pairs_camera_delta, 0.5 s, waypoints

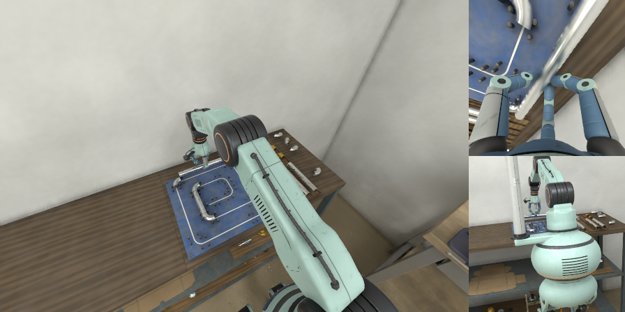R -153 39 890, -3 72 69, -47 -62 62, 20, tips 0 -24 146, 10 11 143, -10 11 142. Base. Camera 1528, 0 -70 -71

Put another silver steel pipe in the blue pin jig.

position x=-2 y=+1 z=+1 rotation rx=+0.2 ry=+0.0 rz=+0.2 grip=-15 thumb thumb_x=+0 thumb_y=+13 thumb_z=-5 index index_x=-4 index_y=-7 index_z=-4 middle middle_x=+4 middle_y=-8 middle_z=-4 | base forward=-1 left=+0 turn_left=+0.0
